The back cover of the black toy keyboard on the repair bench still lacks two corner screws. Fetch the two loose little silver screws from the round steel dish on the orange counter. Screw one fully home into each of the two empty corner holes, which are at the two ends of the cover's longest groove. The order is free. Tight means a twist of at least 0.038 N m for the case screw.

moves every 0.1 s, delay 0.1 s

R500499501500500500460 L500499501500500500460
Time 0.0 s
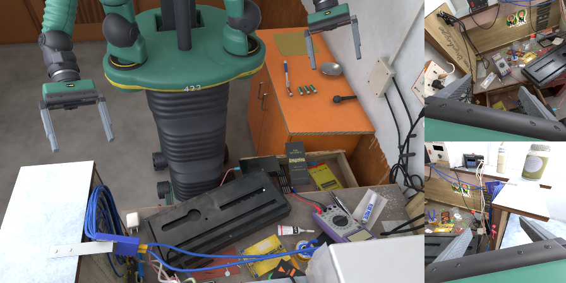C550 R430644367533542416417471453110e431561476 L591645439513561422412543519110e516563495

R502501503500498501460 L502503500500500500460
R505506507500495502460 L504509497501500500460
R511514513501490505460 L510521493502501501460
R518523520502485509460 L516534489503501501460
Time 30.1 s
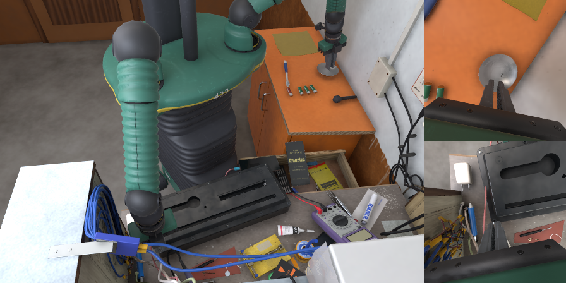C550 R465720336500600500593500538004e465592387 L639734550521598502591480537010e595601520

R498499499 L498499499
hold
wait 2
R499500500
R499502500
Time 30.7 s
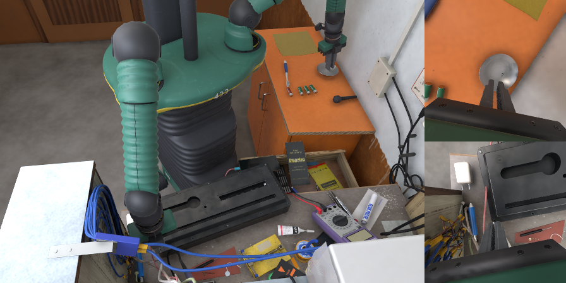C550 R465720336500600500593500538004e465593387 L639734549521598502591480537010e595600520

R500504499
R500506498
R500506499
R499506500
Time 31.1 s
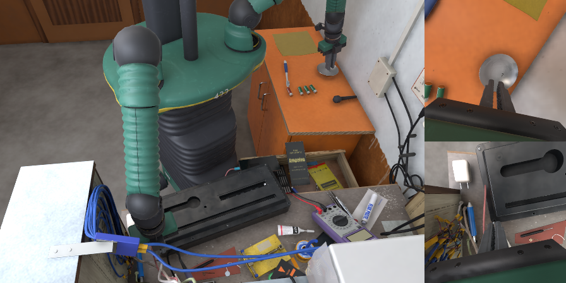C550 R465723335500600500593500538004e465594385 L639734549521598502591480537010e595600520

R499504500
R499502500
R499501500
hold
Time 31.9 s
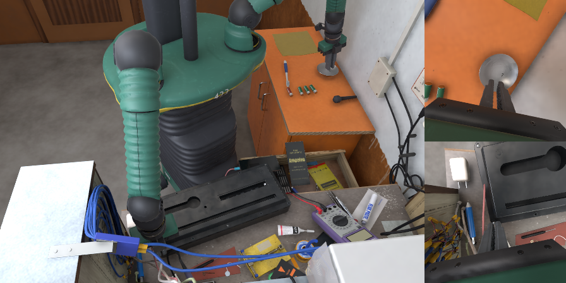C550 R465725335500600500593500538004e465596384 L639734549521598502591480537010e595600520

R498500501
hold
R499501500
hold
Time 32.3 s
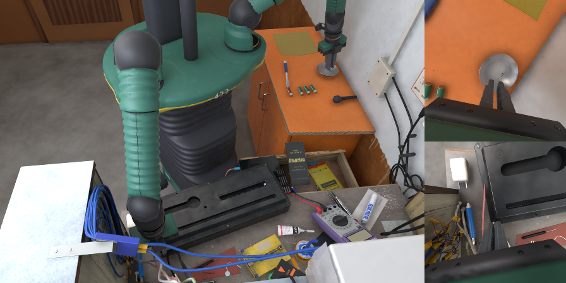C550 R465725335500600500593500538004e465596384 L639734549521598502591480537010e595600520

hold
hold
R499500500
hold
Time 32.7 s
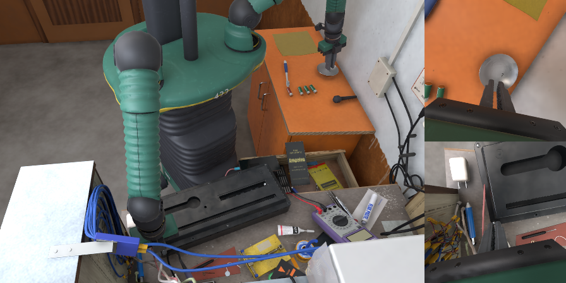C550 R465725335500600500593500538004e465596384 L639734549521598502591480537010e595600520

R499500501
hold
hold
R498499501
R498500500 L499498501
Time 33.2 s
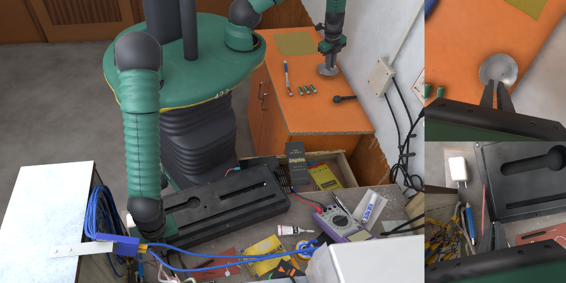C550 R465725335500600500593500538004e465596384 L639734549521598502591480537010e595600520

hold
R499501500
R499501501
R499501500
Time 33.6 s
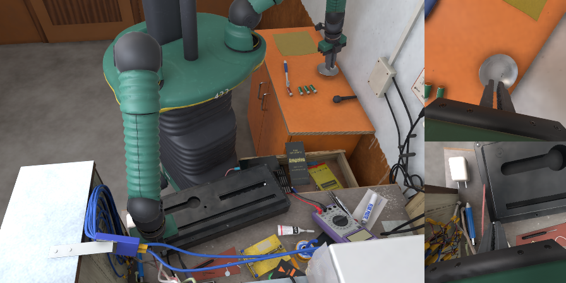C550 R465726335500600500593500538004e465596384 L639734550521598502591480537010e595600520

R499501500
hold
R499500500
hold
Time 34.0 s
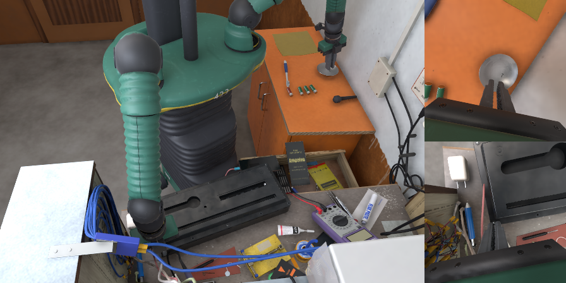C550 R465727335500600500593500538004e465597383 L639734550521598502591480537010e595600520

hold
hold
R498499500500509500500
R498499500500520500500
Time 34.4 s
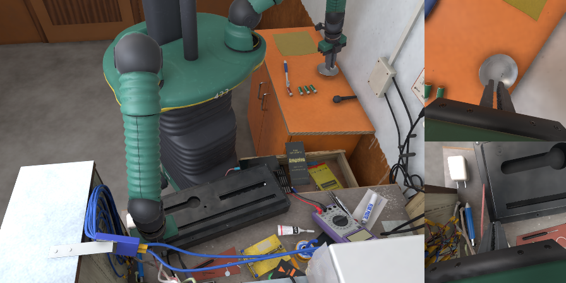C550 R465727335500600500593500538004e465597383 L639734550521598502591480537010e595600520

R496499500500533500500
R496499500500542500500
R495499500500546500500
R495499501500547500500
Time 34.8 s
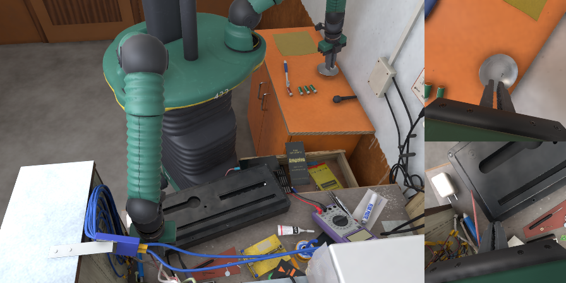C550 R464727335500600500600500495004e469598384 L639734550521598502591480537010e595600520

R495499502500547500500
R495499503500547500500
R495499504500547500500e516505504
R496500504500545500500
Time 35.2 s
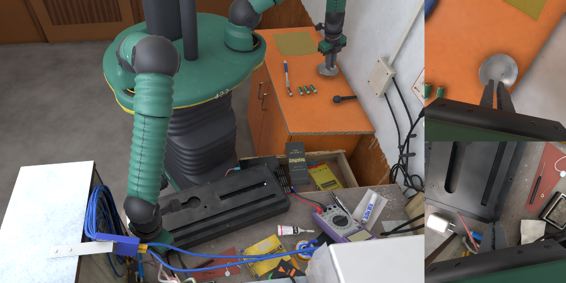C550 R463727335500600500574500433004e474599385 L639734550521598502591480537010e595600520

R497500504499537500500
R497499503500527500500
R497499503500515499500
R496500503
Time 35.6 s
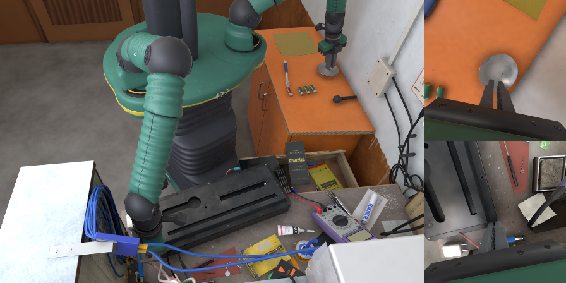C550 R463726336499600500529500404004e480601387 L639734550521598502591480537010e595600520

hold
hold
hold
R498499501500500500500
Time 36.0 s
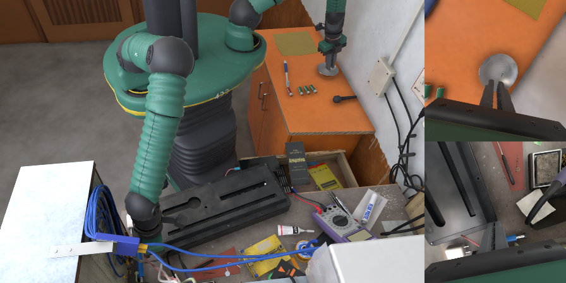C550 R463726336499600499525499403004e480601387 L639734550521598502591480537010e595600520

hold
R498499501
hold
R499499500500500500500
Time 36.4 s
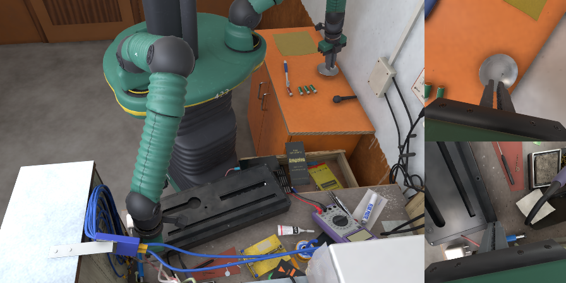C550 R463726336498600499525499403004e481601387 L639734550521598502591480537010e595600520

hold
hold
hold
R499499500500500500500
hold
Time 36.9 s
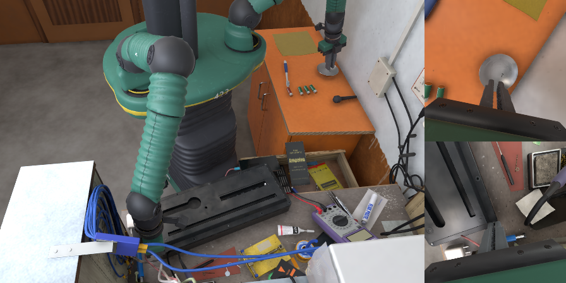C550 R463727336498600498524499403004e481601387 L639734550521598502591480537010e595600520

hold
hold
R499499501500500500510
R499499501500500500506
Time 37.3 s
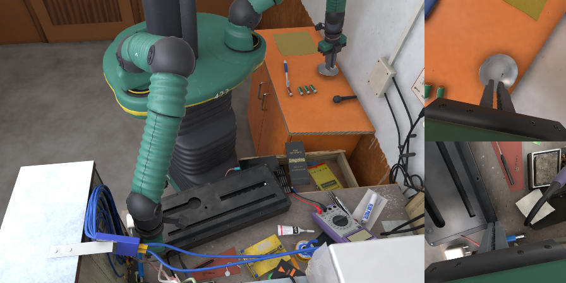C550 R463727336498600499524499403012e481601387 L639734550521598502591480537010e595600520

hold
R498497501500500499500
R497495503501500498500
R497495503502488498500
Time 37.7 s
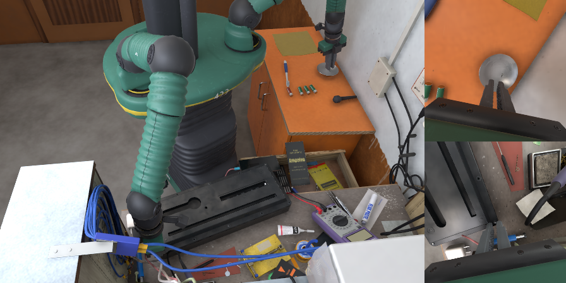C550 R463726336498600499525499403009e481601387 L639734550521598502591480537010e595600520

R498496500501469499500
R500497497500456499500
R501498497500452500500
R502499498500451500500
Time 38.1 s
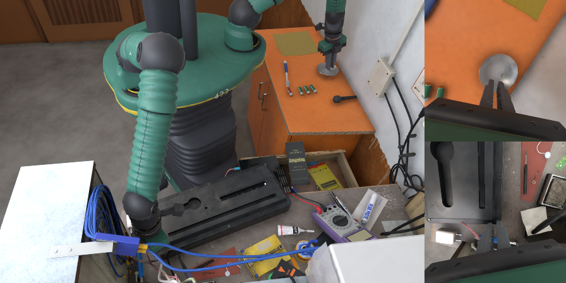C550 R463725336500600500572500430009e475598386 L639734550521598502591480537010e595600520

R503498498500451500500
R503498498500451500500
R503498499501451500500
R504499499501452500500
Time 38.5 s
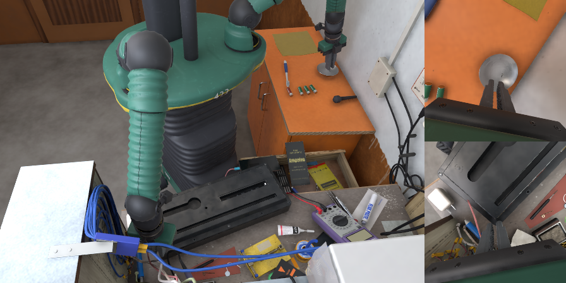C550 R464725335500600500600500495009e469596385 L639734550521598502591480537010e595600520

R504499497500452500500
R503498497500464500500
R501498499500483499500
hold
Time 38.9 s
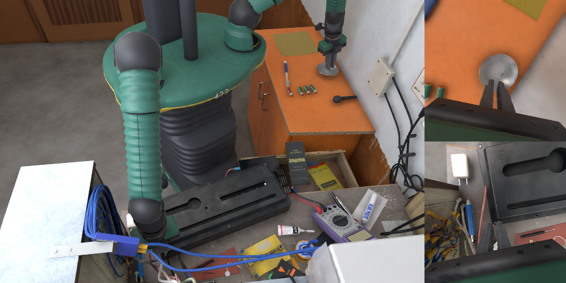C550 R466725334500600500590500543009e465596384 L639734550521598502591480537010e595600520

hold
hold
R499499500500500500491
hold
hold
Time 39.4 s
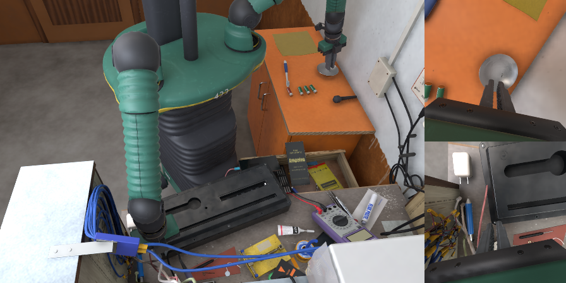C550 R466725334500600500590500544000e465596384 L639734550521598502591480537010e595600520

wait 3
R499500500
R500502500500499500500
R501503500500498500500
R501504500
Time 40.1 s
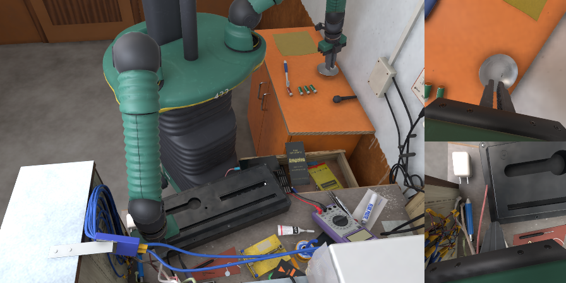C550 R466725334500600500589500545000e465597383 L639734550521598502591480537010e595600520

R499505500
R499507500
R499509500500503500500
R498510500500512500500
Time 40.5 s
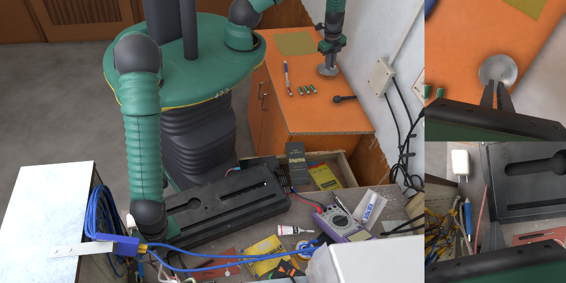C550 R467726334500600500589500545000e465598383 L639734550521598502591480537010e595600520

R497510499500524500500
R496510500500539499500
R495509500500549499500
R495509501501554500500e519509501
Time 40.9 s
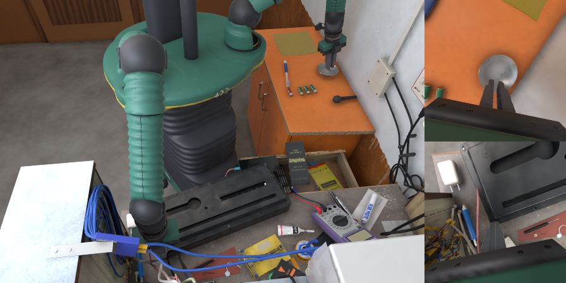C550 R466726334500600500599500514000e468598383 L639734550521598502591480537010e595600520

R495509502501555500500e520510502
R495509503500555500500
R496509503500555500500
R496509504500555501500
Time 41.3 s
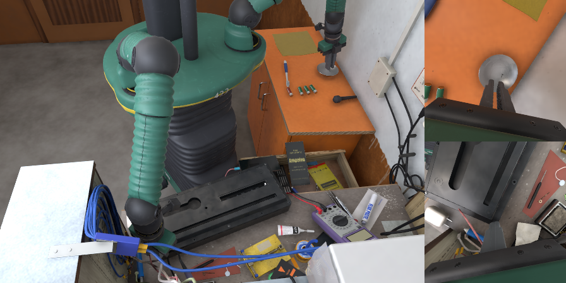C550 R464726334501600500574499433000e475601385 L639734550521598502591480537010e595600520

R497508504501550501500
R489505501501534500500
R487502499
R492498499
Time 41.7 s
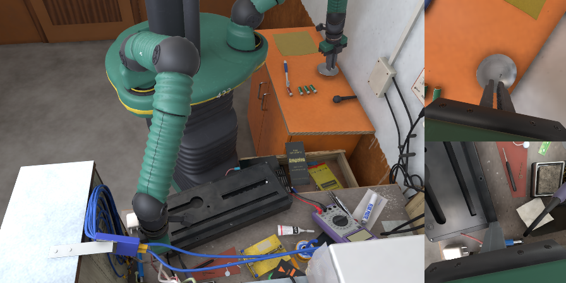C550 R465726336499600500528500404000e480602386 L640735550520598502591480537010e595600520

R497495499500497499500
R502495499500479500500
R503496500500461500500
R502497499500453500500
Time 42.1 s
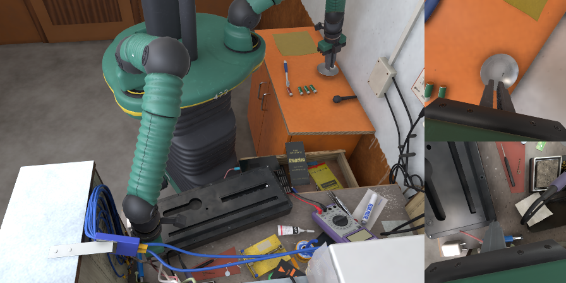C550 R463725335500600500538500408000e479600386 L639733549521598502591480537010e595600520

R501498497500452499500
R501499497500452499500
R502499498500451500500
R503499499500451500500
